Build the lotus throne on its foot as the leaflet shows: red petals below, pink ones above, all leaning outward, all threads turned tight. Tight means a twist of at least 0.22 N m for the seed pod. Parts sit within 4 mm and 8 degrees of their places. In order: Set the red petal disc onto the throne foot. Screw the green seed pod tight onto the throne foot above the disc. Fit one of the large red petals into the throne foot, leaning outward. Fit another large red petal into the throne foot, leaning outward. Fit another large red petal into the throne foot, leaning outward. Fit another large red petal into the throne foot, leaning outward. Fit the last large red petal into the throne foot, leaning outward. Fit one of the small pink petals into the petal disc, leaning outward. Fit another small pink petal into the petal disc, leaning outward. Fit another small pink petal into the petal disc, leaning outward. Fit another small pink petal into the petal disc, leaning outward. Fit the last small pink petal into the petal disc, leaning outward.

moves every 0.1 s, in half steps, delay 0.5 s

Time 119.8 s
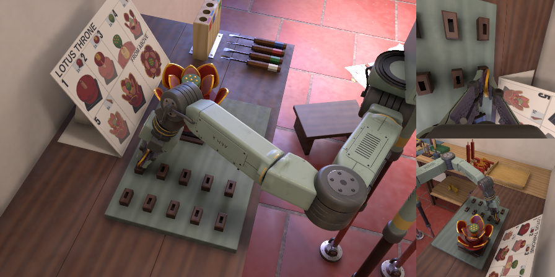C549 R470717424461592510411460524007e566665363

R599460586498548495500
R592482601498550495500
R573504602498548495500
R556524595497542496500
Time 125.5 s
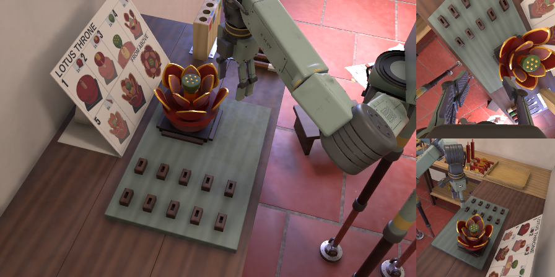C549 R522675446500600500438500578070e569638373

done
